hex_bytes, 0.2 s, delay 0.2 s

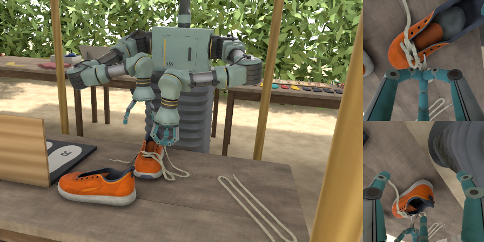R -139 407 1200, 5 100 -7, 98 -4 17, 142, tips 0 -82 146, 71 41 146, -71 41 147. L -45 434 1015, -9 99 5, 9 -4 100, 0, tips 0 7 134, 6 -4 135, -6 -4 133. Base. Camera 535, 1 32 95, 100 -5 0

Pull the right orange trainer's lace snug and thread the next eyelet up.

80080080080080080000080080080080080080080080080081780A81F800800800FFF800800800800800800800800800800800800
